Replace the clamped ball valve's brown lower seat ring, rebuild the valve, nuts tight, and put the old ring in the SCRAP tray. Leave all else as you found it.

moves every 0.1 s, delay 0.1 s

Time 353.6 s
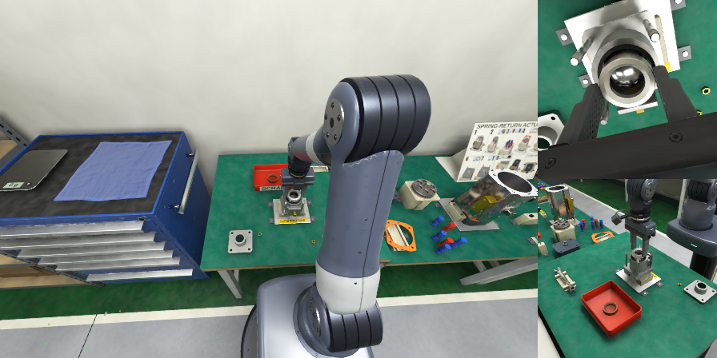C550 R526657361500600500600500506051e534535304 E497550

R500504499
R500504499
R500504500
R500504500
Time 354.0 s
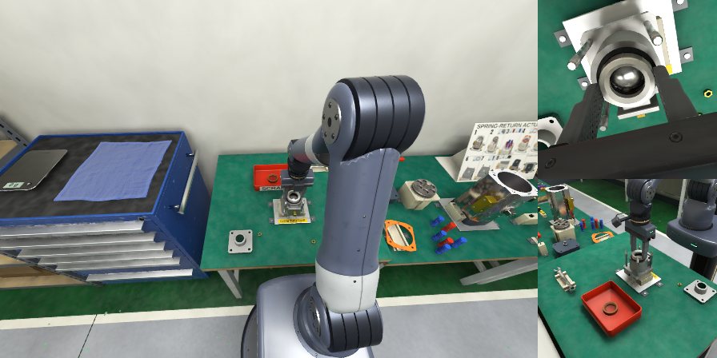C550 R526659361500600500600500506051e533536306 E497550

R500504499
R500503499
hold
hold
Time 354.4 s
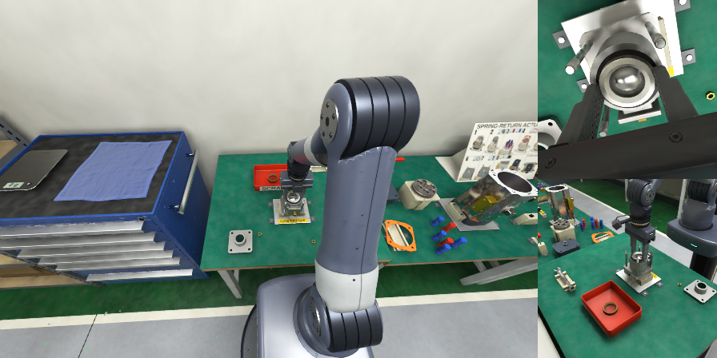C550 R525660361500600500600500506051e533536307 E497550

hold
R501499500500500500510
R501499500500500500507
hold
hold
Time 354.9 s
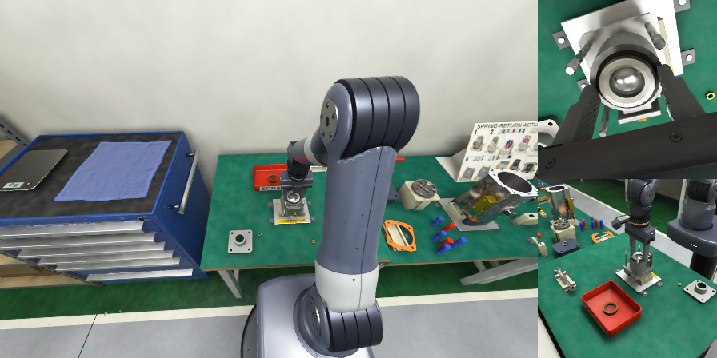C550 R525660361500600500600500506058e533536307 E497550

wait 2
R500488499
R498477497
R485477488
R470484479500500500540
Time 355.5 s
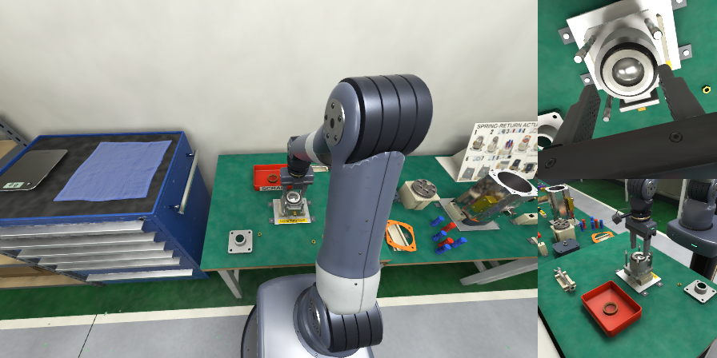C550 R524654361500600500600500506058e534535303 E497550

R460491473500500500540
R457498470500500500540
R456503469500500501534
R455506469
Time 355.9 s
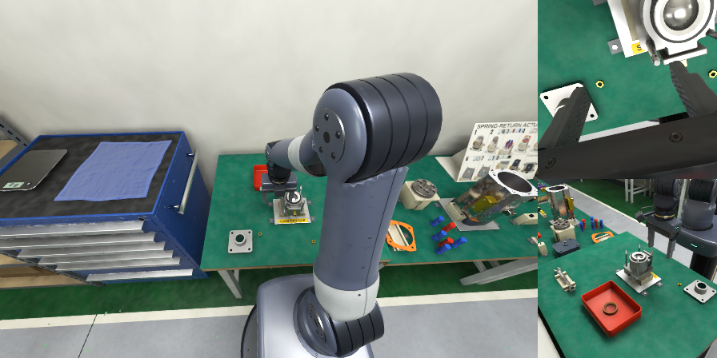C550 R503653348501600500600499505084e525533293 E497550

R456509469
R456512470
R458518471
R462525473
